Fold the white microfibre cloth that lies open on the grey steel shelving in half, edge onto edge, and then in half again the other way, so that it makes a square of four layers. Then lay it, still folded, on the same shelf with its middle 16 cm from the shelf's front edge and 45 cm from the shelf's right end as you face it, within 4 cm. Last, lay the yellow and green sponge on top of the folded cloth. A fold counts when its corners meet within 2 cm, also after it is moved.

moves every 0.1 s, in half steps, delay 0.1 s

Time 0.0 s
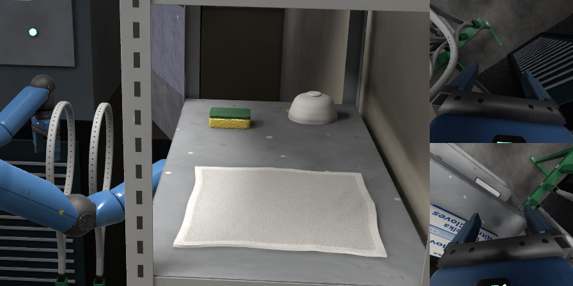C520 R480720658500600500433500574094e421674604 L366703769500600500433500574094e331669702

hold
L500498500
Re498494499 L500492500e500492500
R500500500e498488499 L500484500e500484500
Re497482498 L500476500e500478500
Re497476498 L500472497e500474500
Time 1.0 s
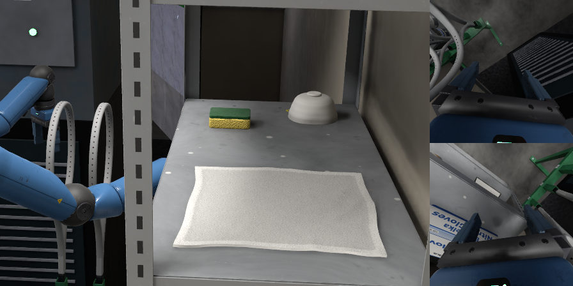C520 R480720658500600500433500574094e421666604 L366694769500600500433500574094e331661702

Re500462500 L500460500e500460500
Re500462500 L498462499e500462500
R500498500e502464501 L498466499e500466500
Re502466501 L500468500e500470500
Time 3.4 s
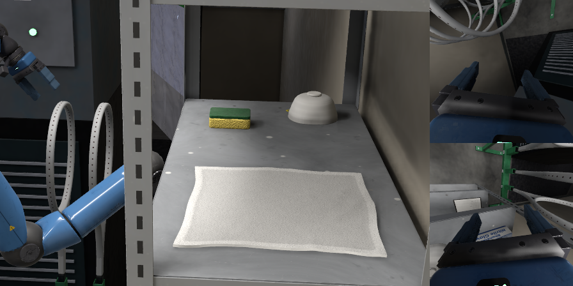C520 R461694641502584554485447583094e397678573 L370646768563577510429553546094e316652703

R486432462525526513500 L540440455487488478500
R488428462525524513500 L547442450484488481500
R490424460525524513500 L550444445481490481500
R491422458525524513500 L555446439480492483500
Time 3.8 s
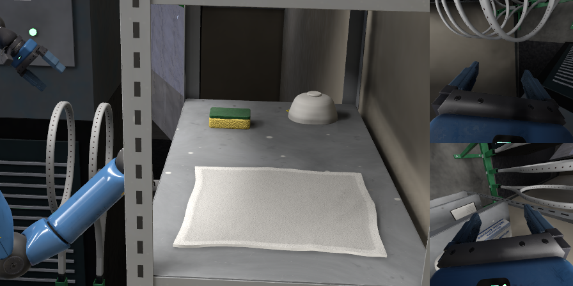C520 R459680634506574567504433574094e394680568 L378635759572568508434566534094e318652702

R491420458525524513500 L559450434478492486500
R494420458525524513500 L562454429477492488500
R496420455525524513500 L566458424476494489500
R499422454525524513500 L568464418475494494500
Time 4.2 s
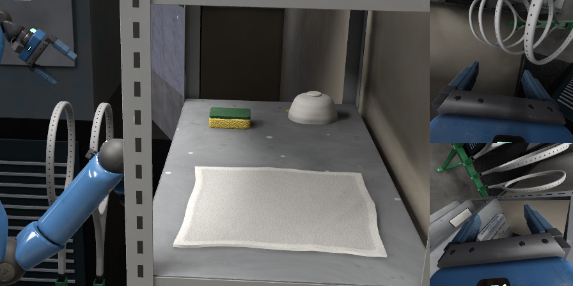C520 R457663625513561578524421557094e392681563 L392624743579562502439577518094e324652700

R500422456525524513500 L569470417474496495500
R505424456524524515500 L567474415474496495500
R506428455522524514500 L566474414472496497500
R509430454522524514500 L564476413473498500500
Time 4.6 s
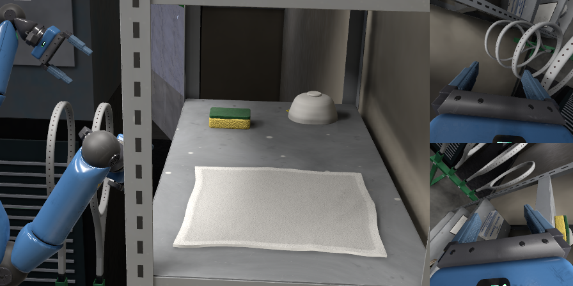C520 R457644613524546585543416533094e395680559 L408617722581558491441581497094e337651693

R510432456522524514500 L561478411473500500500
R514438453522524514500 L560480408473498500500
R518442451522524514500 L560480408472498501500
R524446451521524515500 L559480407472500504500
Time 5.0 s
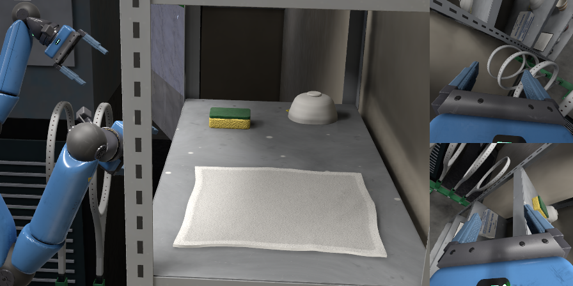C520 R459631604535536587555417513094e398679555 L420613704581556482441578481094e344650688

R527450450521524515500 L557480405472500504500
R532454449521524515500 L554480406472500504500
R534458448520524517500 L553480405474500505500
R535460446520526517500 L553480405474500505500
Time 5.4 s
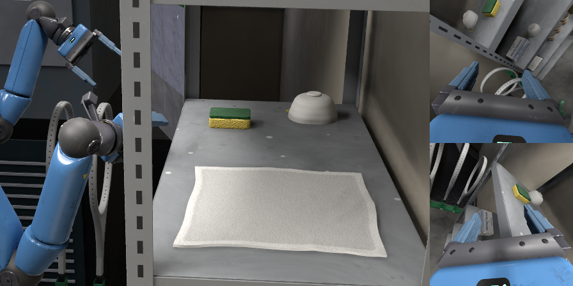C520 R466620593547527584565425489094e404677550 L432609683578554470438570465094e354648680

R536462444520526517500 L553480405471500506500
R538466446520526517500 L551480404471500506500
R539466444520526517500 L550478402472500507500
R537468443520526517500 L550478402472500507500
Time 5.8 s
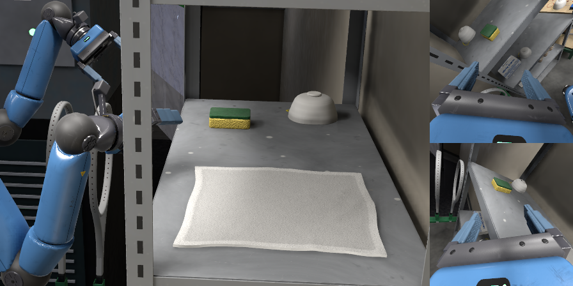C520 R474612580559522577569437465094e409674544 L444605661575551459434557451094e363645670

R537468443520526517500 L548480401472500507500
R538470441520526517500 L547478403472500507500
R538470441521528515500 L547478403474500505500
R538472441521528515500 L545478402472498507500
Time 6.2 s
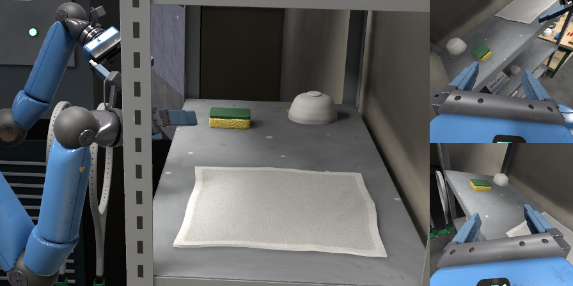C520 R483605565573519566566456439094e415669537 L456599637572545447431540440094e371640656

R538472441520526517500 L545478402472498507500
R538474438520526517500 L544478403472500507500
R538474438520526517500 L542478402472500507500
R538474438521526515500 L542476399472498507500
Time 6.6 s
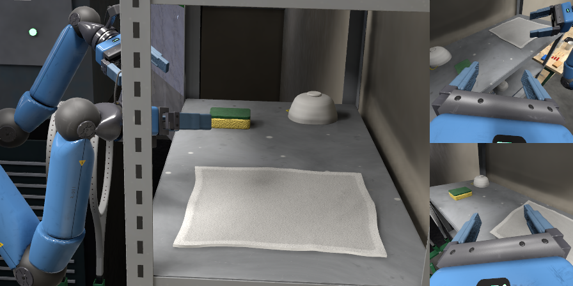C520 R492599552582520554557475422094e421663531 L466595615570538439429521433094e376636645

R536474437521526515500 L542478399472498507500
R536474437521526515500 L541476401472498507500
R533476442521524515500 L536478410474498508500
R519486464513516509500 L522486447484500505500
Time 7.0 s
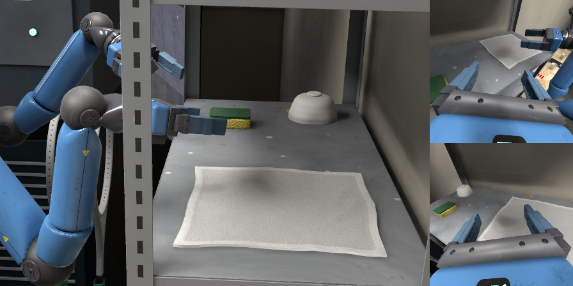C520 R500594538589522541543496410094e426657526 L475590592568529433429502429094e379630634

L506496485
R499498504
hold
hold
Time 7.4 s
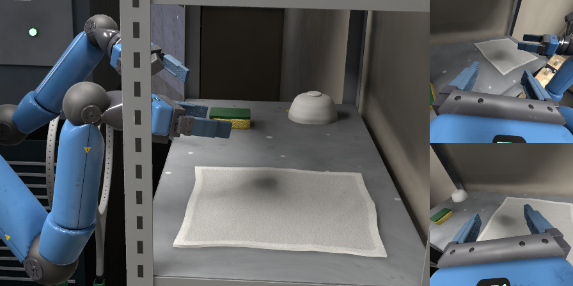C520 R501593537589522539540498408094e427656525 L476590590568528432429500429094e379630633

hold
R511514506498500506494
R524532515496500512481
R537550530493498517500
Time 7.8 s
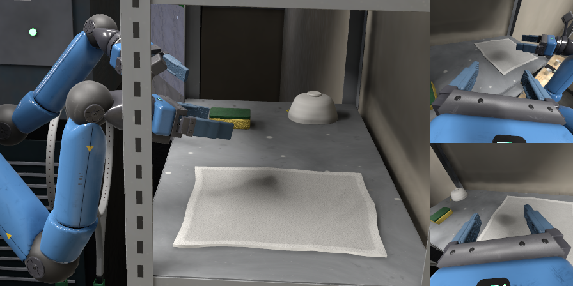C520 R503596538588527538540498408094e428656527 L475589590568528432429500429094e379630633

R548564540492498521469
R549568541492498521500
R546566539494498518477
R534556528495498514500 L498498499
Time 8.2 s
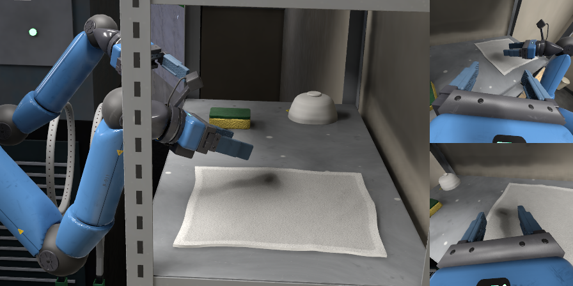C520 R513609546583541538542499409062e430657534 L476590591568528432429500429094e379630633

R518546516496500509500
R508540506498500506500
R503534502499500504500
R500526503
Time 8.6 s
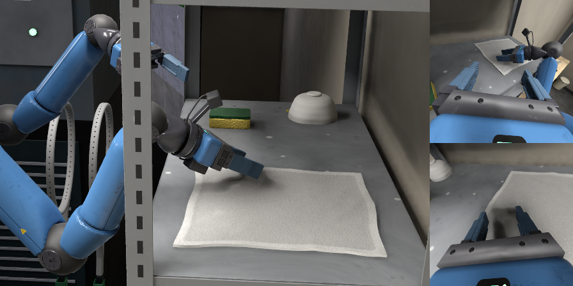C520 R517620549580547538543500410060e429659539 L476589590568528432429500429094e379630633

R500520503499500502500
R502512501
R500508500
hold
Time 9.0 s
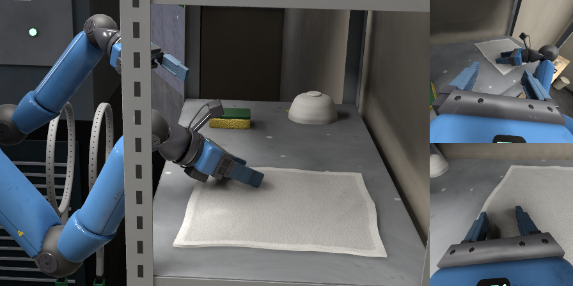C520 R517623550579548537543500410060e427661540 L475589590568528432429500429094e379630633

R500504500
hold
hold
R496504509
R489504522
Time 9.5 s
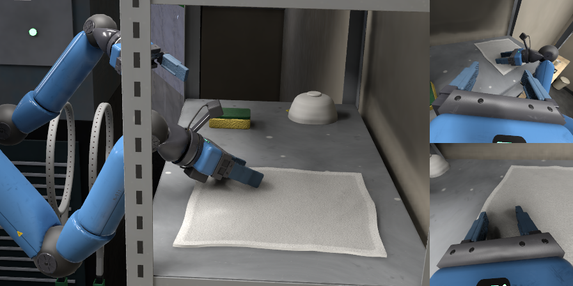C520 R517623550580548537543500410060e427661540 L475589590568528432429500429094e379630633

R484504535
R478504543
R476504549
R477504548
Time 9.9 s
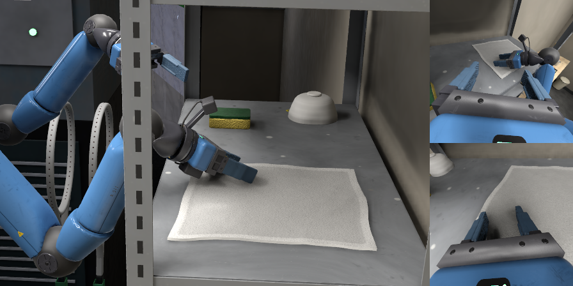C520 R513623557580548537542500409060e425664545 L475589590568528432429500429094e379630633

R482504539
R487498528
R494476515500498500500
R499450502501496498500
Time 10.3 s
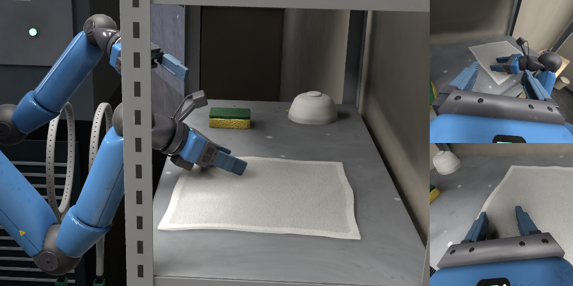C520 R510623565579548537543500410060e426664548 L475589590568528432429500429094e379630633

R502428474500492497500
R502418450498490496500
R502414440497490498500
R502414440498490499500
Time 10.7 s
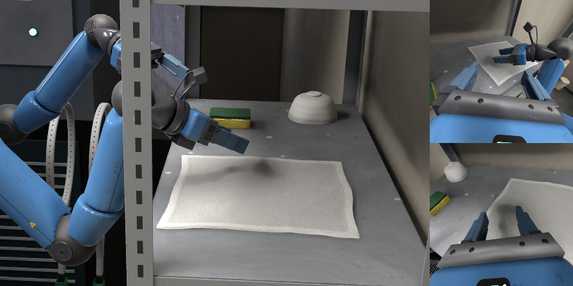C520 R510609560579546541547498412060e433655542 L476589591568528432429500429094e379630633

R505412442498488499500
R514414448498488503500 L499500502
R534426463495488506500
R558444485493486510500 L503504500500500500493
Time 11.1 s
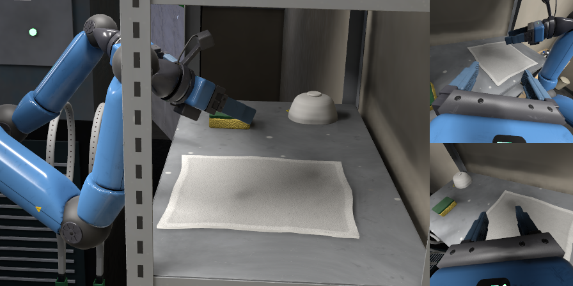C520 R512590547574548547555497416060e443637529 L475589590568528432429500429094e379630633

R575478513492486514500 L513518489503500502500
R584514537492490514500 L521536478507502508484
R585540550492492514500 L529548471510504510500
R580550554491494513500 L532556467513504512476
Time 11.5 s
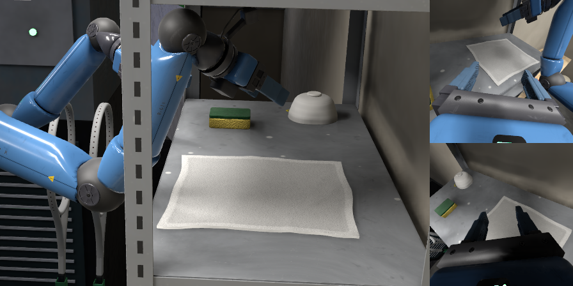C520 R527584548564557551563499422060e451620530 L478593588567532432429500430093e380629631

R572556553492494511500 L530556463513502512500
R570558554493496510500 L529552464512502511494
R564560555491496508500 L524546468510504510500
R562562558490496507500 L519538474508502509500
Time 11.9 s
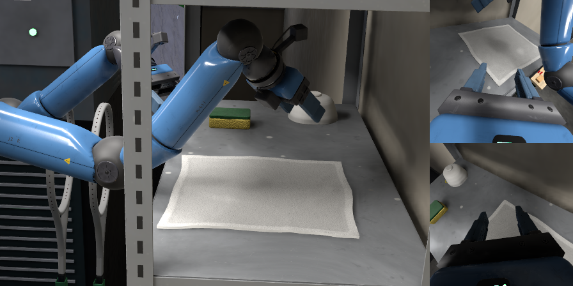C520 R546597560554567551568501426060e456612542 L486607579561545434427500432062e382621625

R561568559490498507500 L513526485505500506500
R555564558491500506500 L509516492505500504500
R533540537495500504500 L504508495
R511516513 L498502499500500500497
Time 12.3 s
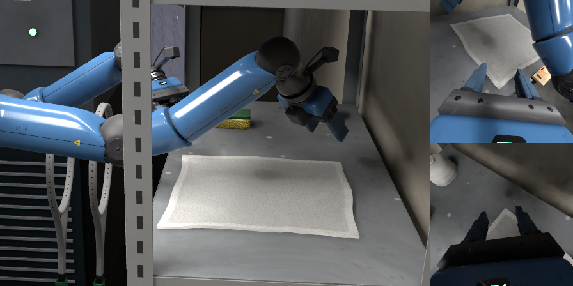C520 R557609571550572548569500428060e458606549 L488612575558550436426500433062e383618623

hold
L497498498
hold
R499500502
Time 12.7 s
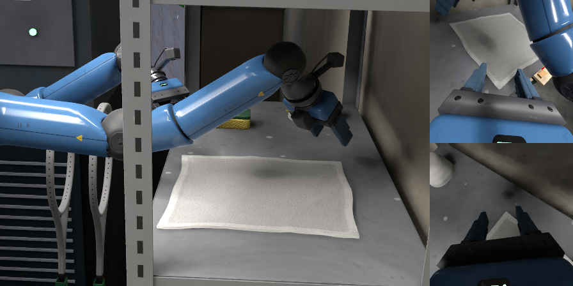C520 R558611572549573547569500428060e458605550 L488613575558550436426500433060e383618623

R500500503
hold
hold
hold
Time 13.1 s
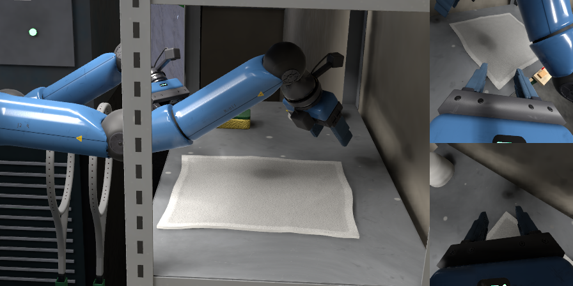C520 R558611572549573547569500428060e458605550 L488613575558550436426500433059e383618623

hold
hold
hold
R500498500 L498498499
hold
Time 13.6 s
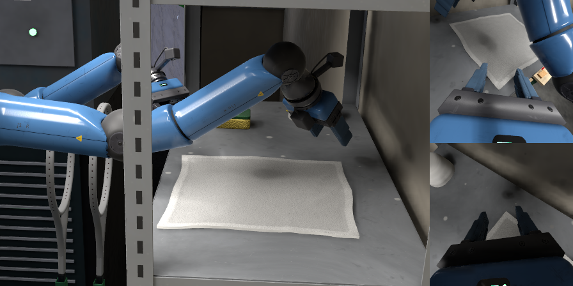C520 R558611572549573547569500428060e458605550 L488613575558550436426500433059e383618623

R498498499
hold
hold
R501516498500500500488 L501514496500500500489
R504536498499500502477 L503528492500500500479
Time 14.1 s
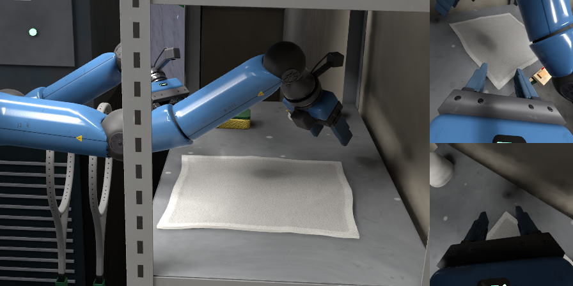C520 R558611572549573547569500428060e458605550 L488613575558550436426500433059e383618623

R507544498 L506536489
R508540499500500500474 L506532489500500500475
R505534496 L503526492
R501522498 L501520496
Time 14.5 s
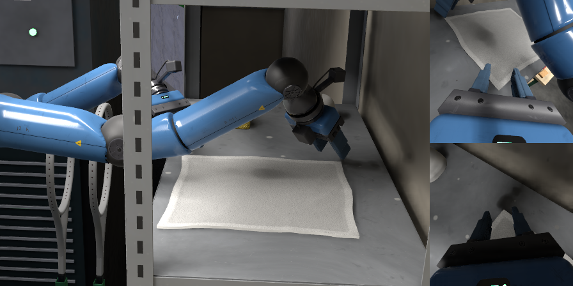C520 R560621572549574547569500428034e458609549 L489620573558550436426500433034e382621622

R500516500 L498516499
R497514500497500500491 L497514500500500500491
R497508500
R499504502500498500492 L500504500500500500492
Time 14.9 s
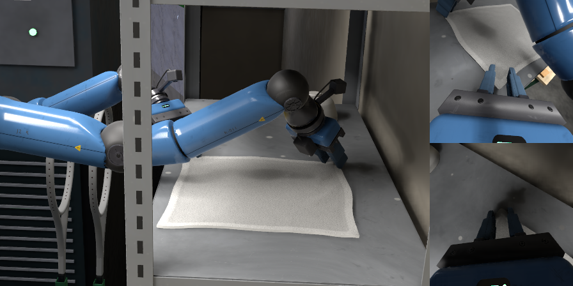C520 R560624571549574547569500428026e457611550 L490623572558550436426500433026e381622622

hold
R504504498499502502491 L501504498502500501491
R504504498499502502500
R503504500500500500495 L500504500500500503495
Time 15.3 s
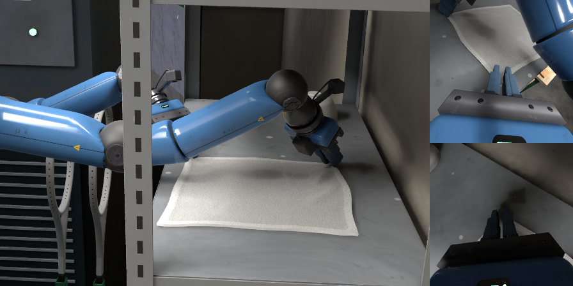C520 R560624571549574546569500428009e457611550 L489623573559550436426500432008e381622622

hold
hold
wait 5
L500502500502502501520
L500498500
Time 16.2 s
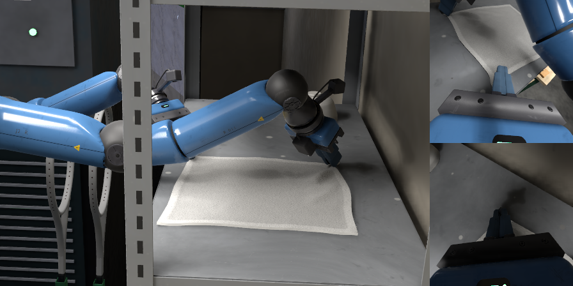C520 R560624571549574547569500428004e457611550 L489623572559550436426500432000e381622622

L503494500
L503490500500500500535
L499482502
L498474503500500500523
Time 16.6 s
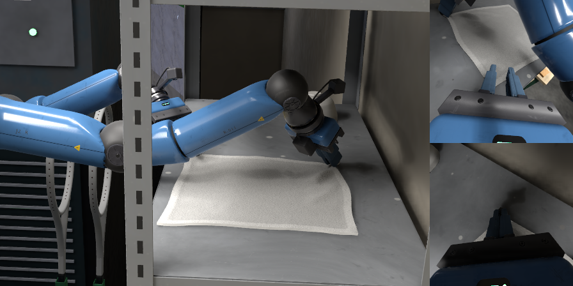C520 R560624571549574547569500428004e457611550 L489622572558550436426500433032e382621622

L499470504
L498472503
L499482502
hold
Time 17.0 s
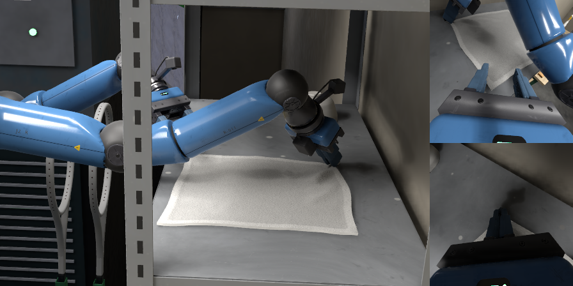C520 R560624571549574547569500428004e457611550 L489616573558550436426500433055e382618622

hold
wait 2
L503502500
L504502501
hold
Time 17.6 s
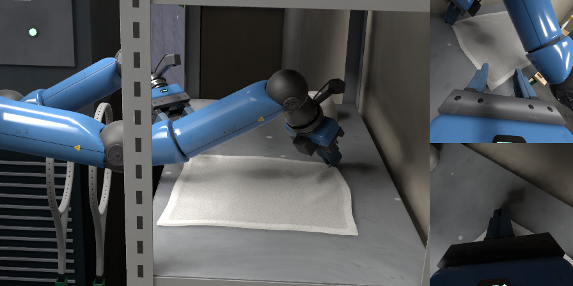C520 R560624571549574547569500428004e457611550 L489615573558550436426500433055e382618622

hold
hold
L510518503502498501485
L518534506502498501479
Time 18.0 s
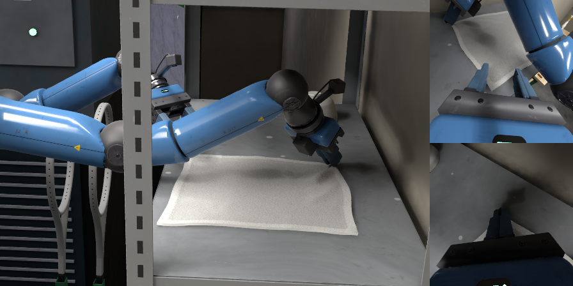C520 R560624571549574547569500428004e457611550 L489616573558550436426500433055e383618622

L516532505502500501500
L510524503502502501500
L506520502502502501500
L502518501502502504500
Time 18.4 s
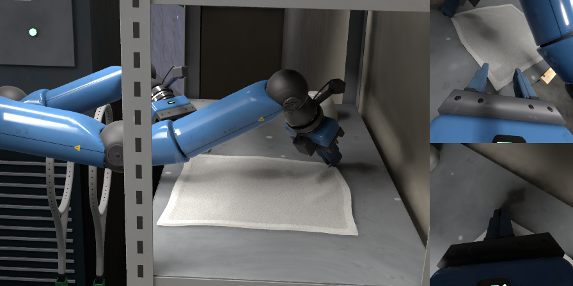C520 R560624571549574547569500428004e457611550 L492623574557552436425500433055e383616623

L500510500
L502508501502500501500
L503508502500500500490
L505508504500500503490
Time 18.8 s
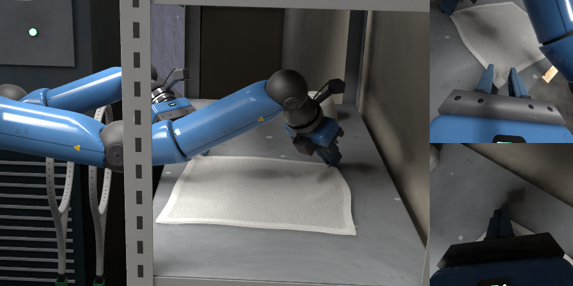C520 R560624571549574547569500428004e457611550 L492623574557552436425501434034e383615623

L508508506500500503490
L510508507502498501490
L507508508502500501500
L507508508502500501490
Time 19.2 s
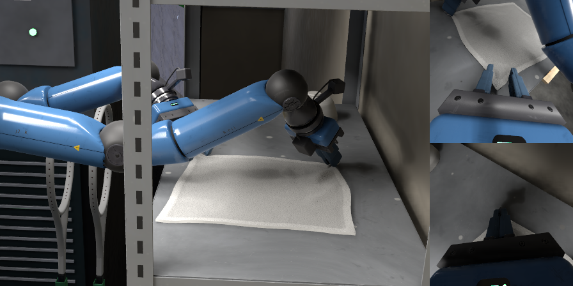C520 R560624571549574547569500428004e457611550 L493623575557552436425500433033e384613623

L508508506502500501490
L508508506502500501490
L505508504500500503490
L502508501500500503490
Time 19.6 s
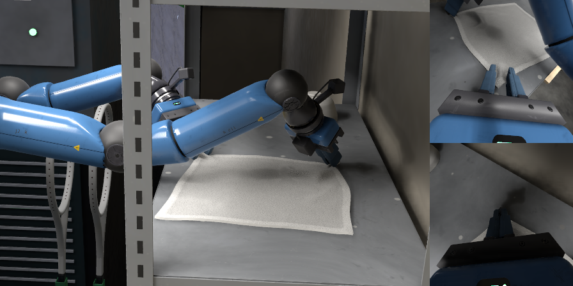C520 R560624571549574547569500428004e457611550 L495623576557552436425500434026e384611624

L502508501502500501490
L503508500502500501493
L501508498502500501492
L501508498500500503492
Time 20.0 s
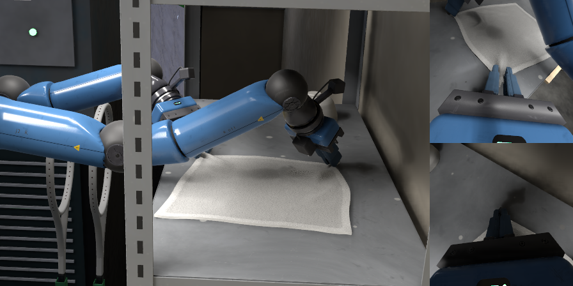C520 R560624571549574547569500428004e457611550 L495623577557553437425500434009e385610624

hold
hold
R500484507500502500500 L500488507500500500500
R500464517501502498500 L500468517498500499500
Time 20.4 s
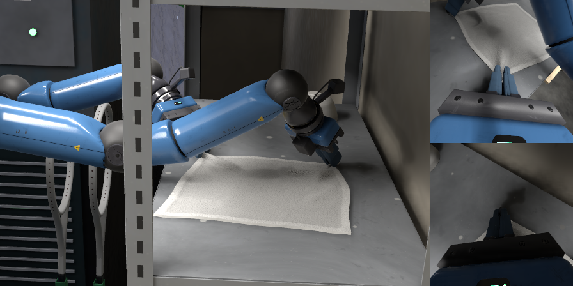C520 R560624571549574546569500428004e457611550 L495623577556553436425500434008e385610624

R500458537502500497500 L501458533
R497460555505500496500 L496460549
R493462570506500495500 L494464562500498500500
R495462578505498494500 L495464571
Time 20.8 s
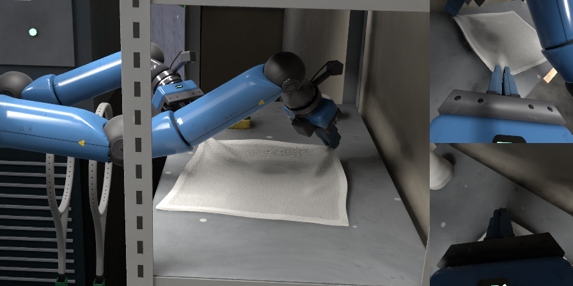C520 R560615580551571548569500427004e458609553 L495615585557552436425500433008e385609628

R497466582506498495500 L495466574497498500500
R498468580506500495500 L497466572497496500500
R497468578505500496500 L498468570
R497468578504500495500 L499468569501498498500
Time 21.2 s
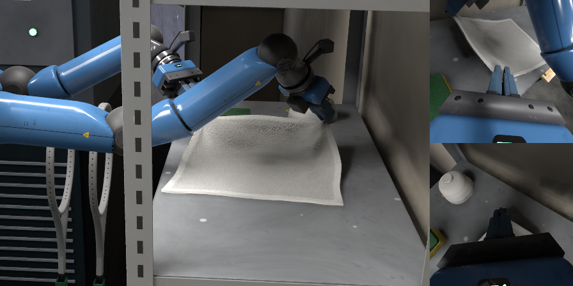C520 R559608599553567551569500428004e458607562 L495608601559551437427499431008e386608636

R500468577504502495500 L498470570500498497500
R501468580504502495500 L499470572500496497500
R500468582503502492500 L501470573500496497500
R500472574503502492500 L500474567500496497500
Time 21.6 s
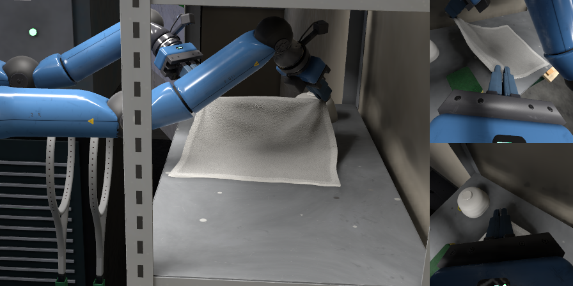C520 R560600618557563553568500427004e457601574 L495600619561550438429500430008e386602647

R500484544 L501484543500496497500
L501494513
R501498496
hold
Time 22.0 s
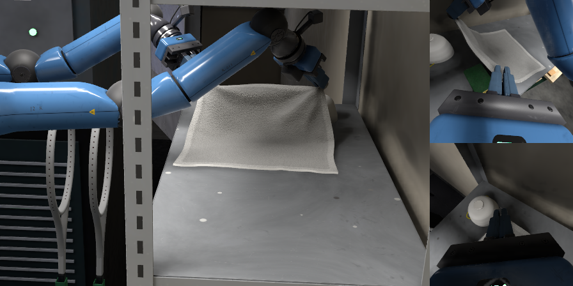C520 R560598625558562553568499427004e457598577 L495598625563549439430501429008e386601649

hold
hold
R499500504 L496498502
R498502506
